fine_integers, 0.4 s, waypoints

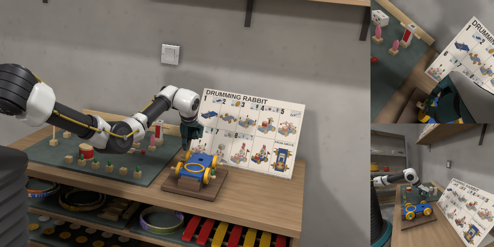R 636 -457 108, -3 -1 -100, 100 0 -3, 2, tips 15 33 124, 16 58 126, 7 43 71, -10 41 64, -21 40 58. Base. Camera -791 -831 690, 92 25 -32, 29 -95 9
63633,-45689,10835,-22083,-22064,435,218,1494,3347,12435,1578,5781,12566,661,4348,7137,-998,4053,6406,-2139,3981,5756,0,0,0

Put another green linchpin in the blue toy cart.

63817,-45666,10076,-22224,-22011,462,0,1510,3530,12366,1587,5592,12508,656,4339,7116,-1002,4053,6449,-2111,3987,5744,-2,0,1
